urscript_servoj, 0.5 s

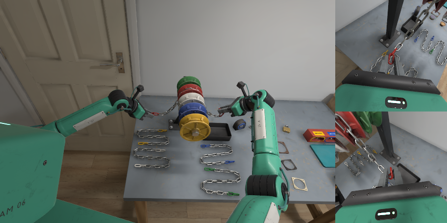R joints 61 29 -30 51 -99 80 -62, 821 -308 1005, 31 64 -70, 90 -43 0, 17. L joints 52 24 -53 90 -130 62 6, 725 37 963, 50 -49 -72, -69 -72 1, 17. Torso joints 685. Base. Camera 77 -187 1636, 71 15 -69, 25 -97 5
servoj([1.0597, 0.5145, -0.5255, 0.8868, -1.7204, 1.4029, -1.0798]) # right
rq_move(215) # right
servoj([0.9054, 0.4232, -0.9224, 1.5743, -2.2658, 1.0799, 0.1108]) # left
rq_move(215) # left
set_torso([0.685])
set_base([0.000, 0.000, 0.0000])

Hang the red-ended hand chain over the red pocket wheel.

servoj([0.9751, 0.4580, -0.5445, 0.9271, -1.6900, 1.3561, -1.1439]) # right
rq_move(255) # right
servoj([0.8794, 0.2568, -0.9819, 1.3772, -2.3751, 0.9310, 0.0941]) # left
rq_move(255) # left
set_base([0.000, 0.000, 0.0006])
